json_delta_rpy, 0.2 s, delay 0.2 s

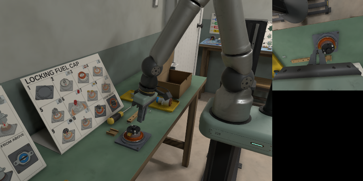R 259 -304 879, 2 -16 -99, 100 -6 3, 8. Base. Camera 915 37 1327, -80 -45 -40, -49 87 1

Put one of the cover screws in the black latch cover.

{"arm": {"position": {"x": 9.6, "y": 4.1, "z": 0.7}, "rotation": {"roll": -4.9, "pitch": 0.2, "yaw": 3.9}, "grip": 0.07}}
